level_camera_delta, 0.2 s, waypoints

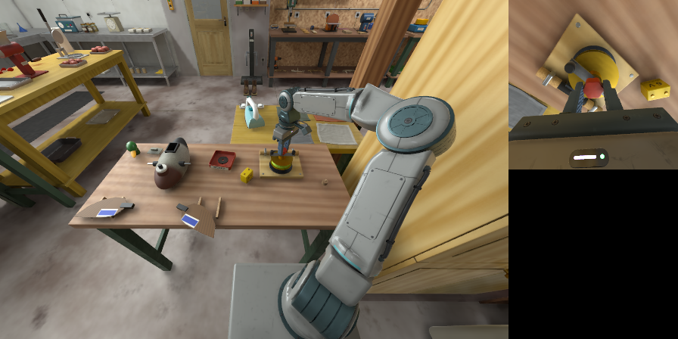R 127 480 566, 0 100 1, -70 1 -71, 31. Camera 600, 0 73 68, 100 0 0

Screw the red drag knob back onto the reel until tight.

R499500501499564502490
